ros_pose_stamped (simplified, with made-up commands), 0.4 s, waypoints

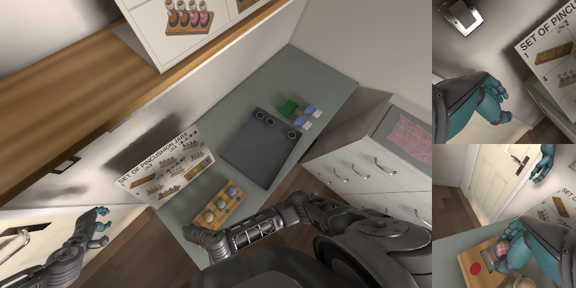R 111 119 87, -1 0 -100, 52 85 -1, 50, tips 15 13 124, 24 78 125, 6 78 125, -10 40 59. L 296 429 209, 0 2 -100, -96 -28 -1, 29, tips 15 -25 124, 24 -69 125, 6 -69 126, -10 -40 66. Base. Head -19 69. Camera 213 -18 871, 34 -12 -93, -33 -94 0
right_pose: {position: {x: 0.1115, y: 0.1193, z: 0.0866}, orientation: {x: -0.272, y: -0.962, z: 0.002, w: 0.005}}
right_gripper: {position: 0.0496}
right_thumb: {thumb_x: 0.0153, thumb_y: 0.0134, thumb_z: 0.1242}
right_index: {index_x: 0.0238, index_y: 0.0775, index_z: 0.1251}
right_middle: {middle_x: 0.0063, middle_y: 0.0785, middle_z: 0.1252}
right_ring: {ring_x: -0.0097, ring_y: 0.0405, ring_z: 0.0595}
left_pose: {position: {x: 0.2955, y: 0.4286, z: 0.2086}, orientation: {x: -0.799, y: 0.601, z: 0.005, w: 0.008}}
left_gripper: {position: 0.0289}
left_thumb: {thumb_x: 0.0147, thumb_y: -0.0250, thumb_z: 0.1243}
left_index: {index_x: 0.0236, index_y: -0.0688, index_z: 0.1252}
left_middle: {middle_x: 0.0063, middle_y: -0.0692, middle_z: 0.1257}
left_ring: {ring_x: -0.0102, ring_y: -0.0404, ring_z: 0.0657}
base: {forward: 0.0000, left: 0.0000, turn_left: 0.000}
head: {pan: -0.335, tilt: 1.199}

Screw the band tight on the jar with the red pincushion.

right_pose: {position: {x: 0.1117, y: 0.1189, z: 0.0855}, orientation: {x: -0.657, y: -0.754, z: -0.002, w: -0.003}}
right_gripper: {position: 0.0352}
right_thumb: {thumb_x: 0.0157, thumb_y: 0.0260, thumb_z: 0.1227}
right_index: {index_x: 0.0228, index_y: 0.0710, index_z: 0.1243}
right_middle: {middle_x: 0.0061, middle_y: 0.0717, middle_z: 0.1234}
right_ring: {ring_x: -0.0098, ring_y: 0.0415, ring_z: 0.0569}
left_pose: {position: {x: 0.2959, y: 0.4285, z: 0.2088}, orientation: {x: -0.800, y: 0.601, z: 0.005, w: 0.009}}
left_gripper: {position: 0.0294}
left_thumb: {thumb_x: 0.0146, thumb_y: -0.0248, thumb_z: 0.1244}
left_index: {index_x: 0.0234, index_y: -0.0692, index_z: 0.1259}
left_middle: {middle_x: 0.0063, middle_y: -0.0694, middle_z: 0.1258}
left_ring: {ring_x: -0.0102, ring_y: -0.0404, ring_z: 0.0658}
base: {forward: 0.0001, left: -0.0003, turn_left: -0.001}
head: {pan: -0.334, tilt: 1.199}
